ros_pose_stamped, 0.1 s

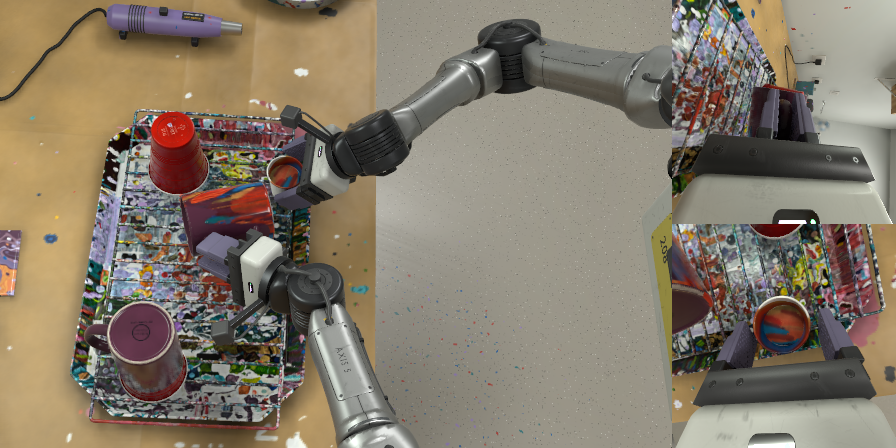R 570 -252 77, 67 -6 -74, -9 -100 0, 77. L 674 -80 158, 83 -48 -29, 10 -38 92, 16. Camera 585 433 1275, -6 -45 -89, -100 -2 8
right_pose: {position: {x: 0.5696, y: -0.2523, z: 0.0773}, orientation: {x: 0.932, y: -0.042, z: 0.359, w: 0.015}}
right_gripper: {position: 0.0771}
left_pose: {position: {x: 0.6736, y: -0.0795, z: 0.1579}, orientation: {x: 0.746, y: 0.297, z: 0.368, w: 0.468}}
left_gripper: {position: 0.0155}

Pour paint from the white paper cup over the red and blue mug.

right_pose: {position: {x: 0.5806, y: -0.2523, z: 0.0633}, orientation: {x: 0.932, y: -0.042, z: 0.359, w: 0.015}}
right_gripper: {position: 0.0740}
left_pose: {position: {x: 0.6740, y: -0.0795, z: 0.1590}, orientation: {x: 0.744, y: 0.299, z: 0.366, w: 0.472}}
left_gripper: {position: 0.0004}
